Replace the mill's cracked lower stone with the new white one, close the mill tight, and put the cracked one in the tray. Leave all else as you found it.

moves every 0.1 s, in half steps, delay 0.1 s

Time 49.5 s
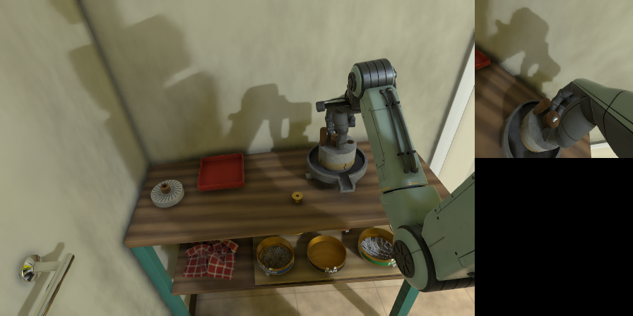C538 R550627420500600500499500600036t520527649i531583650m508583650r487549579e562611315

R499500498t500505500i500495500m500501500
Rt500505499i500497499m500496499
Rt501516496i499492498m499489497r500500497
Rt502523493i498488496m500485495
Rt502526492i498486496m500485494r500500496
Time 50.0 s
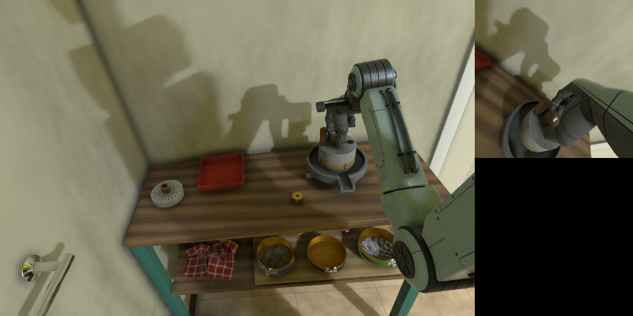C538 R550627420500600500499500600032t520530649i531581650m508583650r487549579e562611315

Rt502522494i498489497m500487496r500500497
Rr500500497
R500494500r500500497
R500472500m499487495r500501497
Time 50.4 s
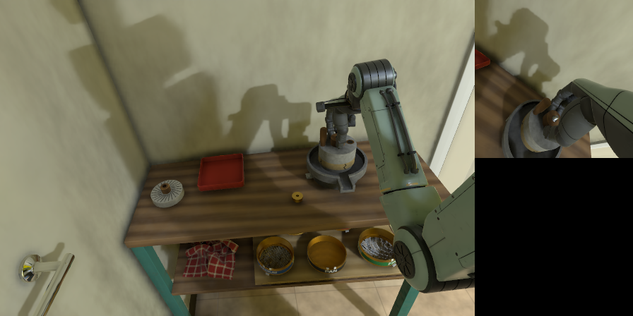C538 R550627420500600500499500600030t520531649i531580650m508582650r487549574e562611315

R500446500t502524493i499488497m499486495r500501497
R500424500t502527491i498486496m500485494r500501497
R499412498t503530490i498485495m500484493r500501497
R502410499t503532489i498485495m500483493
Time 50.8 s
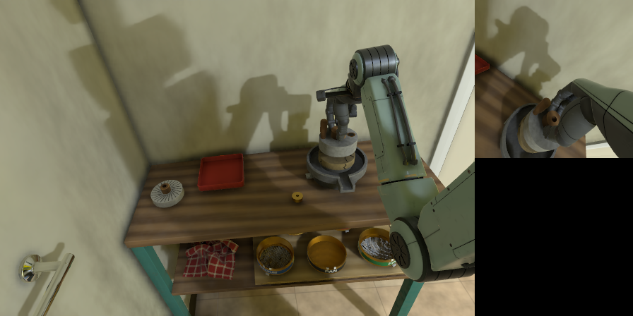C538 R550618420500600500499500600030t520531649i531579650m507581650r487550570e561610319

R506418500r500501498
R522438498
R542460495
R566492491
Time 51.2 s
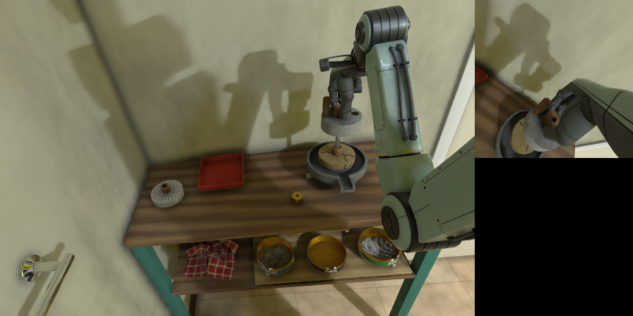C538 R552602420500600500499500600029t520531649i531579650m508581650r487551568e561606329

R584518490
R593540490
R591552491
R586560490500498500500
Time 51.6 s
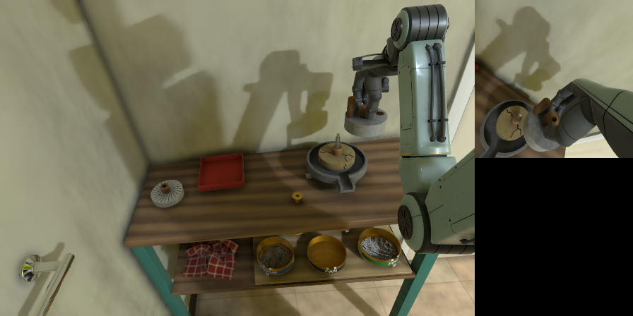C538 R570606418500600500499500600029t520531649i531579650m508581650r487551567e568607326

R580566490
R570574492
R560582493
R544590495
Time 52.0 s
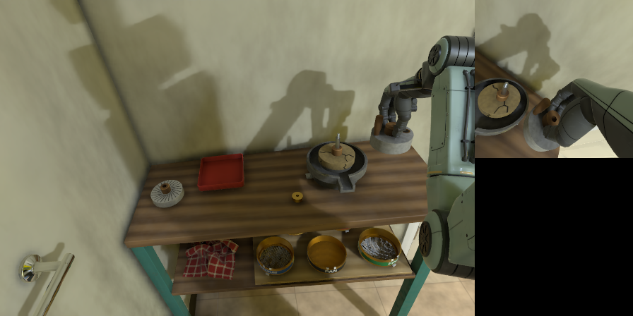C538 R587622416499600499497501600029t520531649i531579650m508581650r487551567e573610317

R530592496
R514576496
R505556497
R500536500
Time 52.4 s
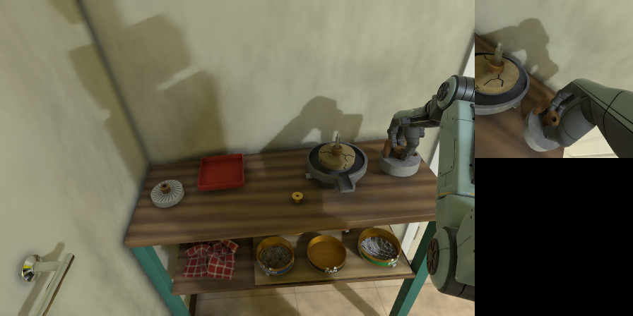C538 R595642415499600499498501600029t520531649i531579650m508581650r487551567e572612310

R498524499
R498508499
R499500498
hold
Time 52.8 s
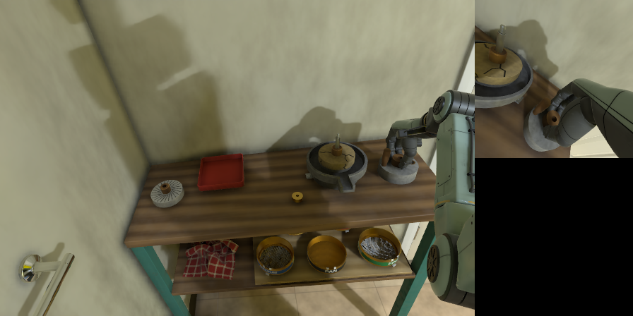C538 R595648416500600500498500600029t520531649i531579650m508581650r487551567e571613308

hold
R500504500t501516496i498492498m500491497
R500502500t500500501i500499500m500499500
Rt500499500i500501500m500501500
R499500498
Rt500500499i500501500m500501500
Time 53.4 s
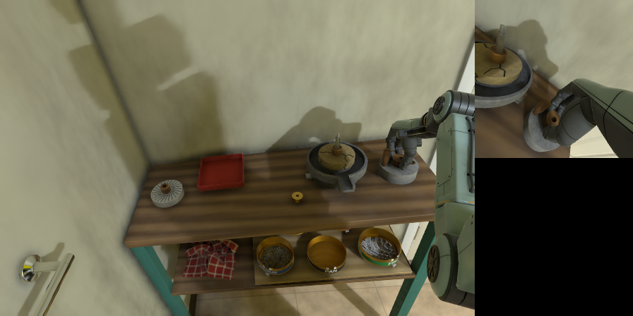C538 R595648416500600500498500600032t520529649i532580650m508582650r487551567e571613308

R500494500i500501500m500501500
R500472500t500496500i500505500m500505500r500500501
R496450501t500492500i499509500m500509499r500498506
R478438502500498500500t500490500i499511500m500511499r500499506
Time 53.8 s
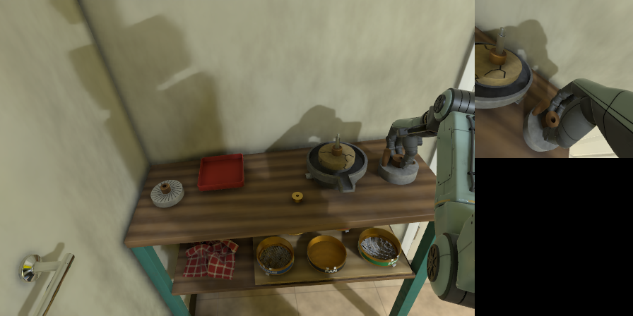C538 R595646415500600500498500600036t520528649i532582650m508584650r487551568e572613308

R455436503m500507500r500499506
R430440508i500504500m500502500r500499506
R412446511500498500500t500499500r500499506
R403452509r500499504
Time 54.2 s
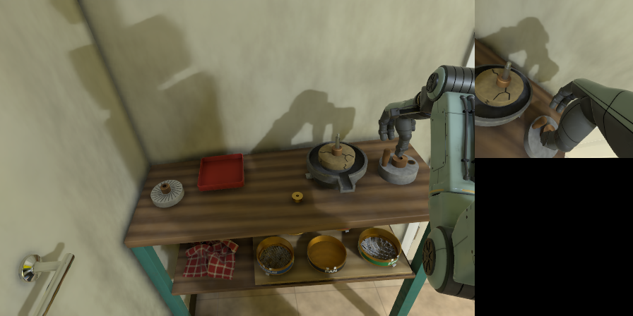C538 R586632416500600500497500600056t520518649i531593650m508594650r487549575e570612312

R399456510499498502500
R399458510
R404460511500498500500
R420468509500496500500
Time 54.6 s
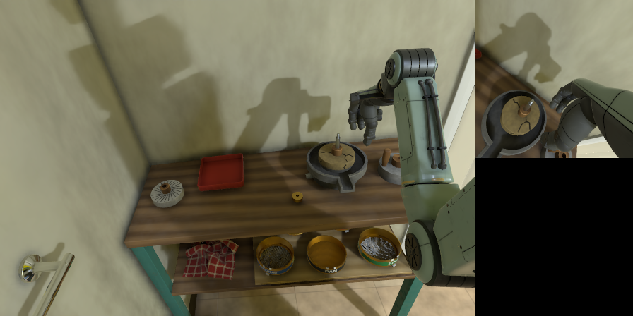C538 R564622419500600500496500600056t520518649i531593650m508594650r487548579e565611316

R441476505
R469486502
hold
hold
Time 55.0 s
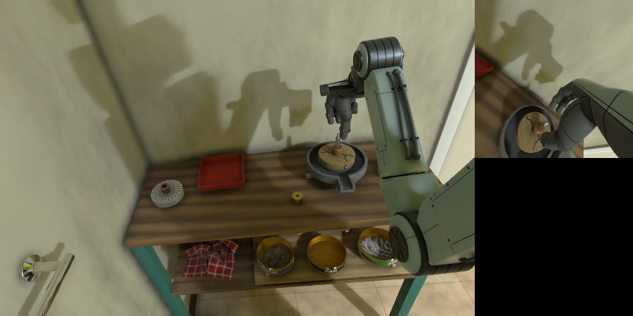C538 R550617420501600500494500600056t520518649i531593650m508594650r487548579e562610320

hold
R501522502t500502500i500498500m500499500
R501548502t500505500i500495500m500495500
R500568500
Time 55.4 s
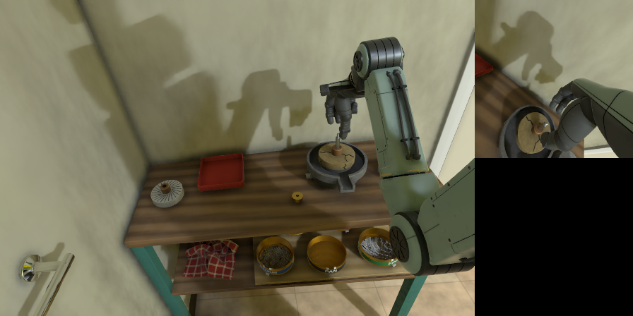C538 R551618420500600500494500600056t520518649i531593650m508594650r487548579e562610320

R499574498t500505500i500495500m500495500
R499566498t499504500i500495500m500495500
R500548500t499504500i500495500m500495500
R500526500t500504500i500495500m500495500
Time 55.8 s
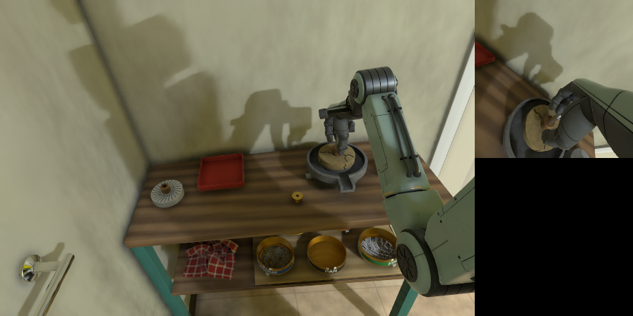C538 R550633420500600500494500600044t520524649i531586650m508587650r487548579e562612313

Rt500504500i500495500m500495500
Rt500504500i500495500m500495500
Rt500504500i500495500m500495500
Rt500504500i500495500m500495500
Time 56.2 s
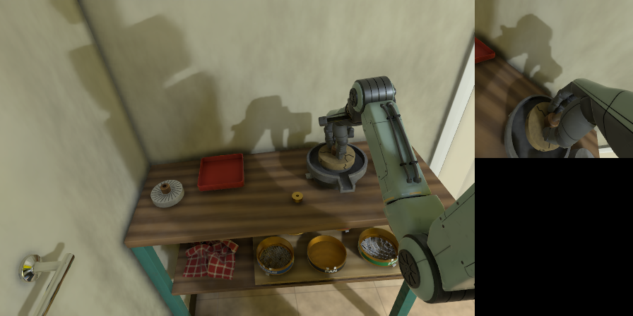C538 R551637420500600500494500600033t519529649i531580650m508581650r487548579e562612311

Rt500505500i500495500m500495500
Rt500505500i500495500m500495500
Rt500505500i500495500m500501500
Rt500505499i499498499m500498499
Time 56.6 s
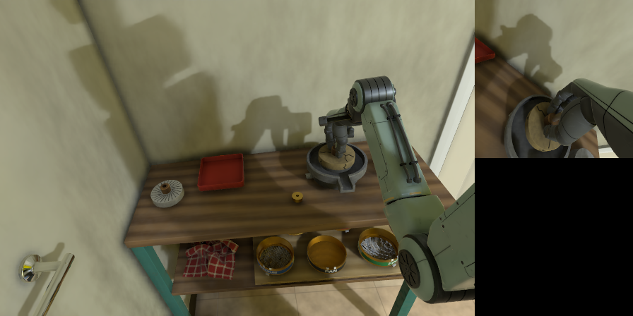C538 R550636420500600500494500600023t520533649i531575650m508576650r487548579e562612311

Rt501514496i499494498m500493497r500500497
Rt501517495i498492497m500491497r500500496
hold
R500494500t501517495i498490497m500490496r500500497
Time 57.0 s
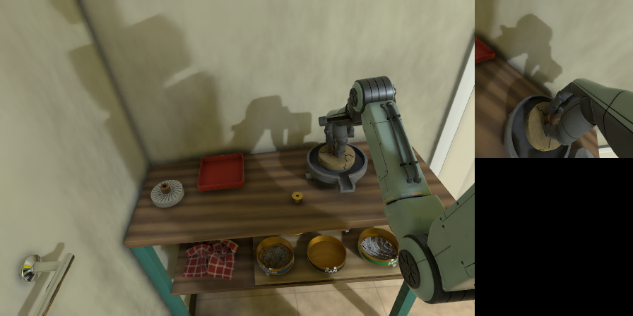C538 R551636420500600500494500600021t520535649i531574650m508576650r487548576e562612311

R500472500r500500497
R501446502t502518495r500500497
R500426500t502520494i498489497m499489496r500501497
R501418498t502523493i498488496m499488495r500501497
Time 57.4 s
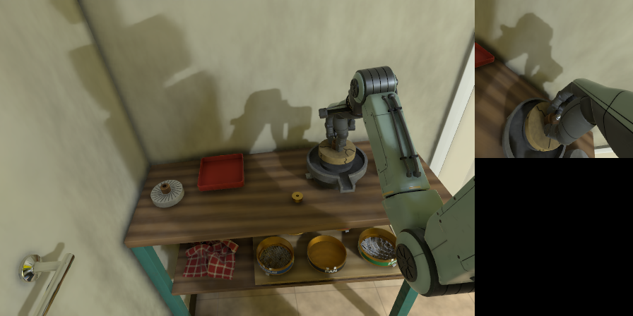C538 R551629420500600500494500600020t520535649i531574650m509575650r487548573e562612313

R500416500t502524492i498487496r500501497
R500420500m499488495r500501497
R494420502
R486422502
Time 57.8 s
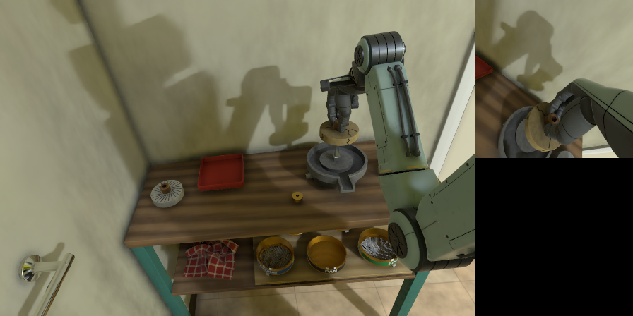C538 R551612420500600500494500600020t520535648i531574650m508575650r487550569e562609322

R466440505500498500500r500502499
R446466506
R422494510498496501500
R404516513500494500500
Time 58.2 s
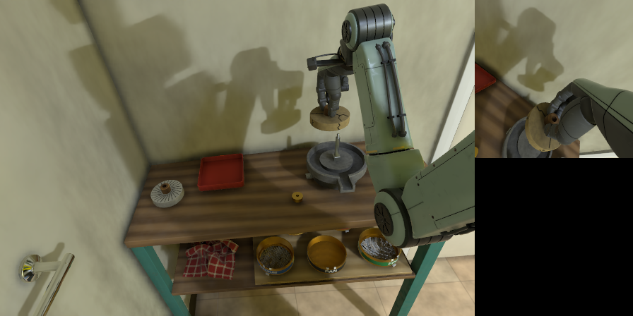C538 R544602421500600500493500600020t519535648i531574650m507575650r487552568e558605331

R400530512500496500500
R402534511500496500500
R402536513
R400536514502498501500
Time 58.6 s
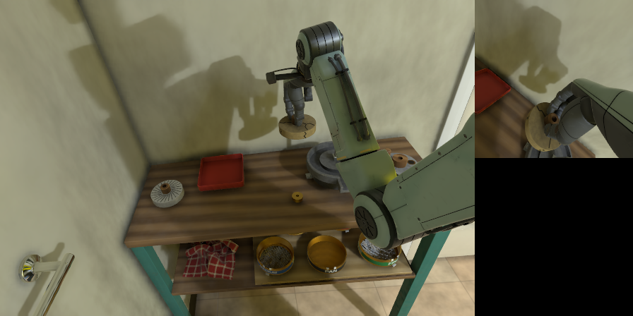C538 R519609424501600499489501599020t519535648i531574650m507575650r487552568e550604331

R400536512502496501500
R402536511
R402536513501498502500
R400536514501496502500
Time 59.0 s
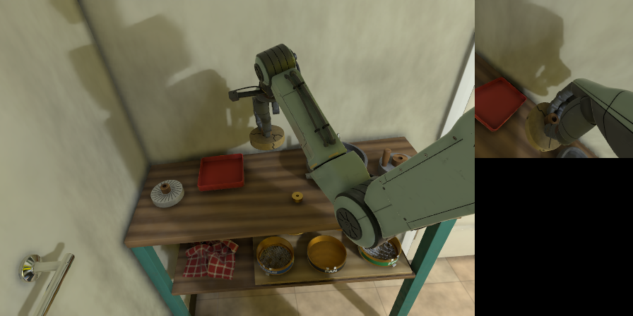C538 R497618427501600499488501599020t519535648i531574650m507575650r487552568e542603331

R400536514
R402536513502498501500
R402536511502496501500
R404534513
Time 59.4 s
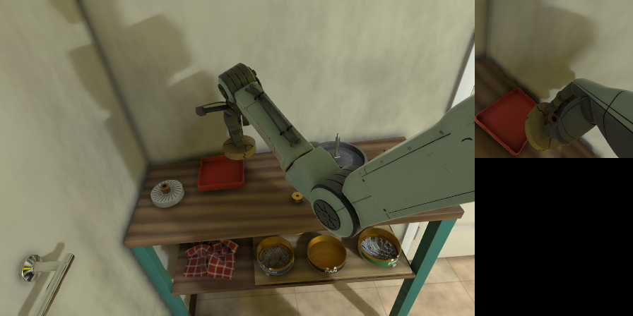C538 R475627430501600499485501599020t519535648i531574650m507575650r487552568e532598334

R418528511503498503500
R438520508503498503500
R468510504
hold
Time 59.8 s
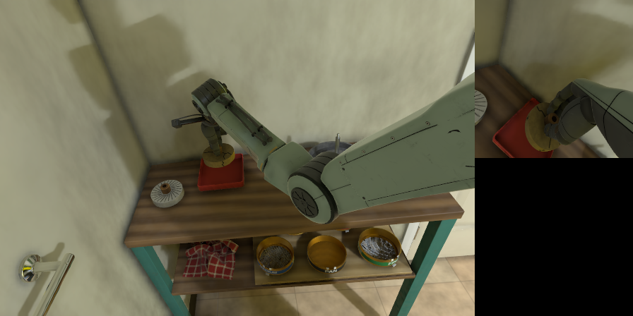C538 R460634432500600499483501599020t519536648i531574650m507575650r487552568e523592338

hold
hold
hold
hold
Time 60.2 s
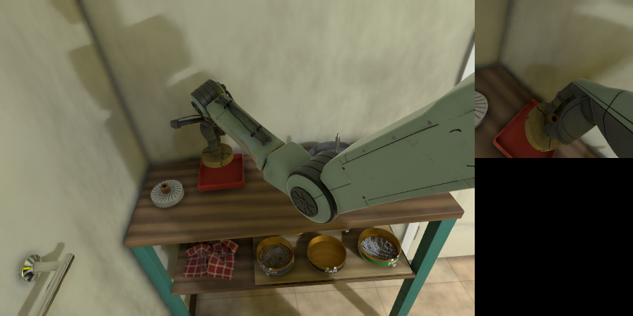C538 R459634432500600500483500599020t519536648i531574650m507575650r487552568e522592338

R499516498
R500536494
R502550491
R500550494
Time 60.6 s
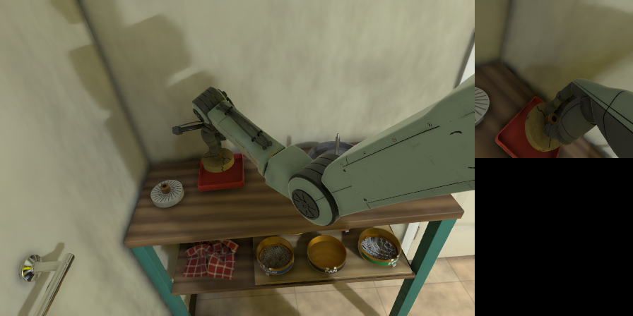C538 R459640432500600500483500599020t519536648i531574650m507575650r487552568e523592337

R501540496
R501528498
R500520500
R500514500
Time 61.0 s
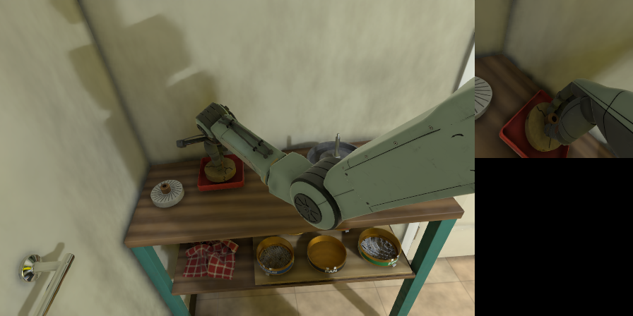C538 R459648431500600500483500599020t519536648i531574650m507575650r487552568e524594336

R500506500
R501500498
R501500498
hold
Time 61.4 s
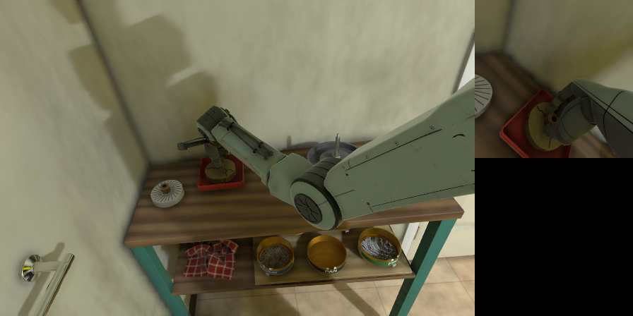C538 R459650431499600501483499599020t519535648i531574650m507575650r487552568e524594336

R500502500t501517495i498490496m500491496
Rt500506499i499497499m500497499
Rt500499500i500501500m500501500
R502498499
Ri500501500m500501500
R500498500t500500499i500501500m500501500
R500492500t500498500i500503500m500503500
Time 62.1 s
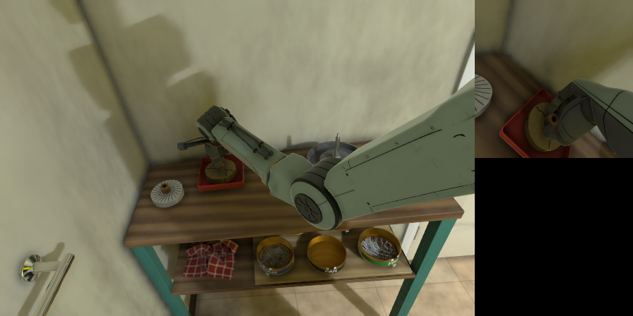C538 R459650431500600500483500599024t519533649i531575650m507576650r487552568e524594336

R500472500t500494500i500509500m500507500r500498503
R498452499t500491500i500511500m500510500r500497507
R483450492499496498500t500489500i500512500m501511500r500497508
R464456482499494498500i500508500m501508500r500498507
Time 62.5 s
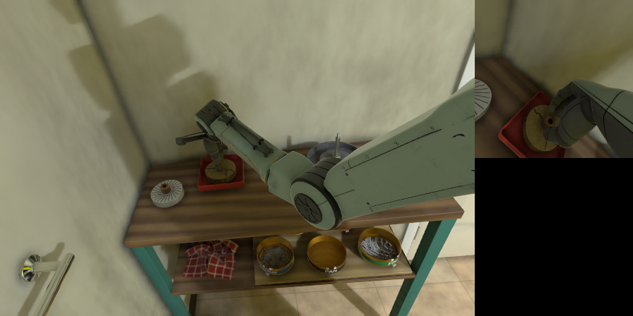C538 R459645431499600500483499599036t519528649i531583650m507583650r487550571e524593336

R438468469500488500500t500496500r500499505
R415480458500484500500m500502500
R405492452500484500500r500500502
R403496453500486500500
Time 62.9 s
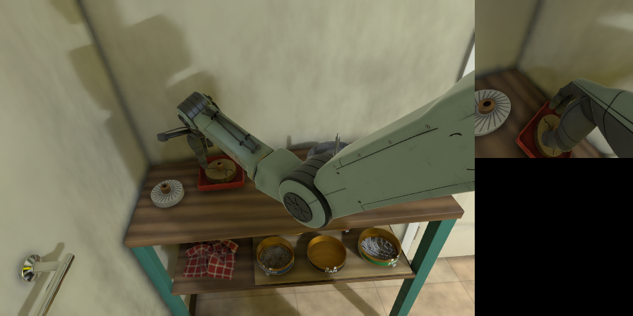C538 R446637425500600500475500597052t519520648i531591650m508591650r487548578e517591335

R405500454500488500500
R408500456498488501500
R422500462498488501500
R443500471501492502500
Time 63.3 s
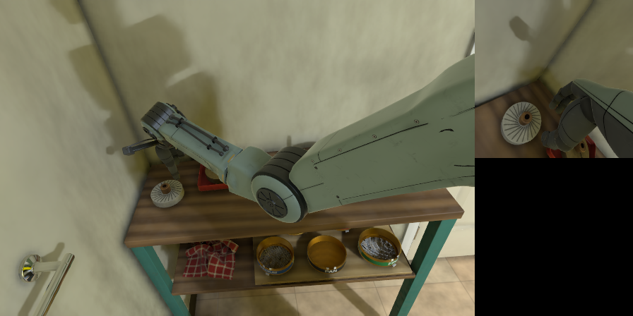C538 R427637416501600500467500594052t519520648i531591650m508592650r487548579e506583334

R471500485
hold
hold
hold
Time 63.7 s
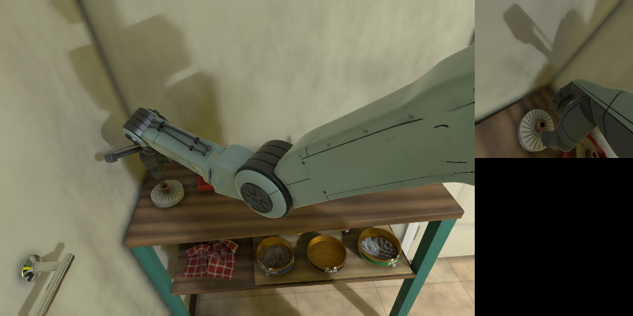C538 R417637411500600500462500593052t519520648i531591650m508592650r487548579e502580333

R498516501t500502500i500497499m500498499
R496534499t500505500i500494499m500494499
R498548499i500494500m500495500
R498552501t500504500m500496500
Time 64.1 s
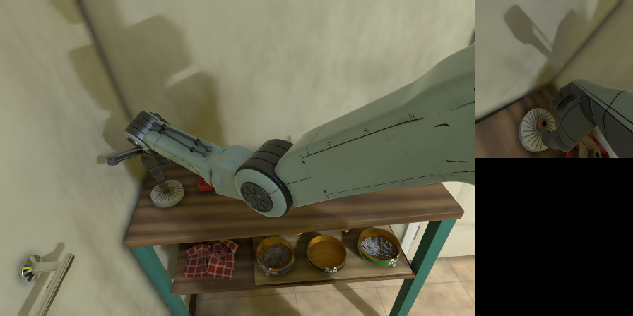C538 R417641411500600500462500593048t519522648i531588650m508589649r487548579e501580333

R499544502t500504500i500496500m500496500
R500532500i500495500m500495500
R502518499t500504500i500495500
Rt500504500i500495500m500496500
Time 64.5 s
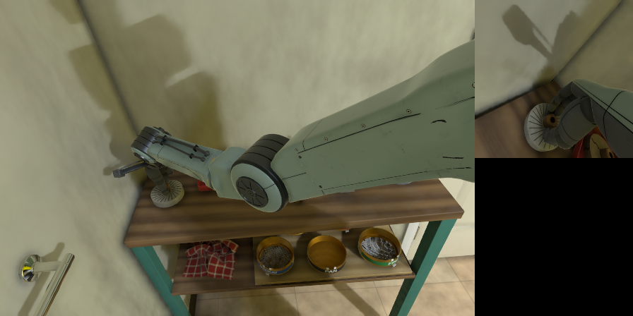C538 R416651411500600500462500593037t519527649i531583650m508583649r487548579e500578334

Rt500504500i500495500m500496500
R500500500t500504500i500495500m500496500
Rt500504500i500495500m500496500
Rt500504500i500499500m500496500
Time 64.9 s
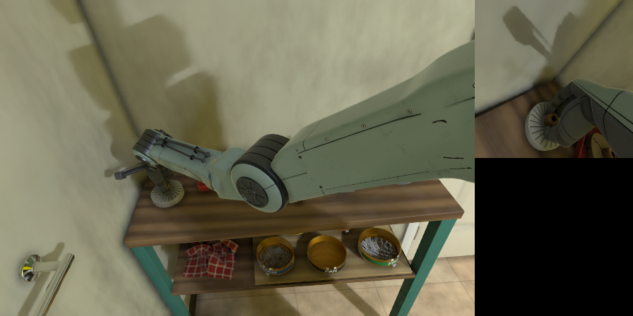C538 R416651411500600500462500593027t519531649i531576650m508578650r487548579e500578334

Rt500505500m500495500
Rt501508498i499495498m500497498r500500499
Rt501516496i499490497m500494497r500500497
Rt501516495m500493496r500500496
R500494500500498500500t501516495i498490497m500492497
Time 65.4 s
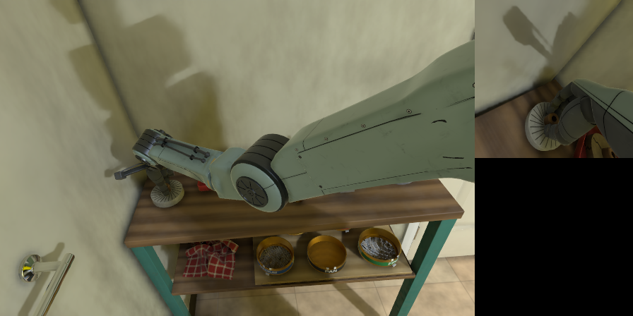C538 R416651411500600500462500593022t520535649i531575650m508576649r487548578e500578334

R504472501r500500497
R511448501500498500500t502517495i498490497m499491497r500500497
R526434504t502519495i498489497m499490497r500500497
R544432503500498500500t502522494i498487497m499489496r500501497
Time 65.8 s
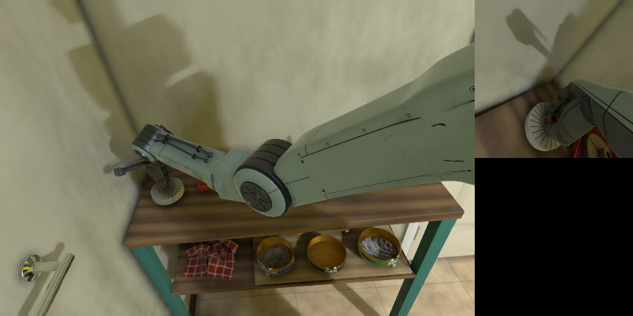C538 R417647411500600500461500592021t519535648i531574650m508576649r487548574e502581333

R559438503500496500500t502523493i498487496r500501497
R572446506500494500500r500501497
R584456507498492501500m500489495r500501497
R593460507498490501500
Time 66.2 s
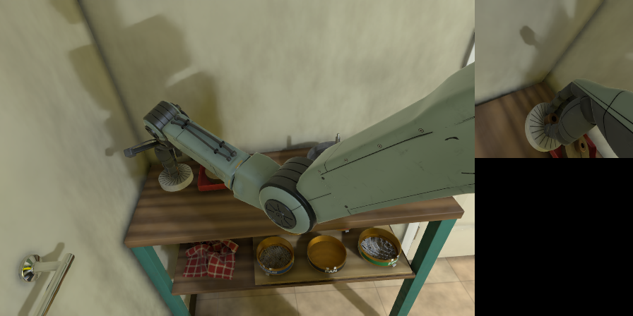C538 R428635411500600500459499591020t520535649i531573650m508575650r487549570e512590331

R599464507499490498500
R601466509499492498500r500502499
R601470509499494498500
R601472509499494498500
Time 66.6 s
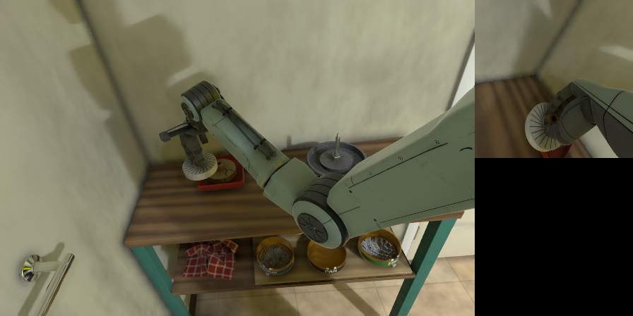C538 R451627413499600500452499588020t519535649i531573650m508575650r487550568e525598329

R603470508500494500500
R603470508498494501500
R603470508498494499500
R601470509499494498500
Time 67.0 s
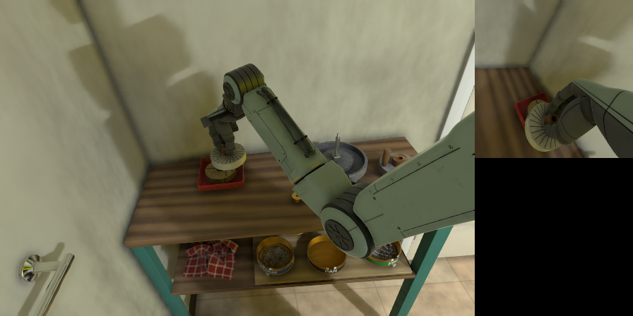C538 R474621415499600500448499585020t519535649i531573650m508575650r487552567e537603328

R601472509499494498500
R603472508499494498500
R603470508500494500500
R603470508498494501500
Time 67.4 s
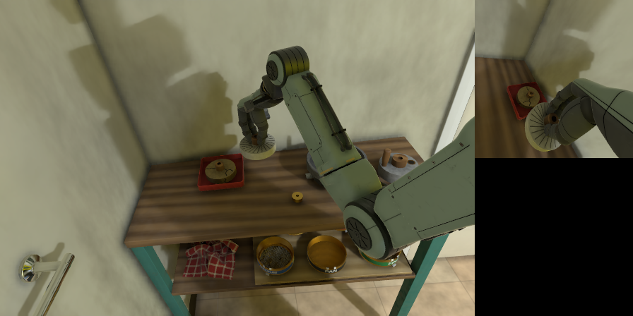C538 R496616416500600500444499583020t520535649i531573650m508575650r487552567e546605328

R601472509498494499500
R602470511499492498500
R602472511499492498500
R603474508499490498500
